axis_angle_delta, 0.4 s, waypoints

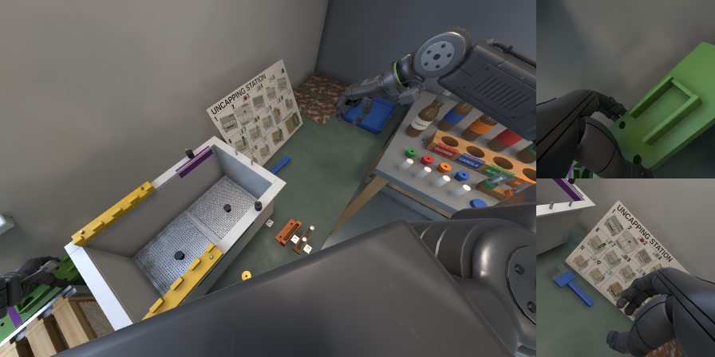R 422 -359 295, 0 0 -100, 82 58 0, 27, tips 12 19 104, 20 59 105, 5 59 105, -8 34 56, -18 33 50. L 338 476 83, -3 -2 -100, -82 -58 4, 67, tips 13 -2 105, 20 -81 106, 5 -81 105, -8 -35 47, -19 -35 43. Base. Head -19 57. Camera 118 -23 614, 51 -18 -84, -33 -94 0

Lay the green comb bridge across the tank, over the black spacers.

right position: 0.0 0.0 10.7; thumb: 0.0 0.0 0.0; index: 0.0 -0.1 0.0; middle: 0.0 0.0 0.0; ring: 0.0 0.0 0.0; little: 0.0 0.0 0.0
left position: 0.0 0.0 10.7; rotation: 0.19 0.71 -0.68 0.1; gripper: 5.2; thumb: 0.1 -2.2 -0.1; index: 0.0 1.0 0.1; middle: 0.0 1.2 0.0; ring: 0.0 0.0 0.0; little: 0.0 0.0 0.0
base: 0.0 0.0 0.0
head: 0.1 0.0
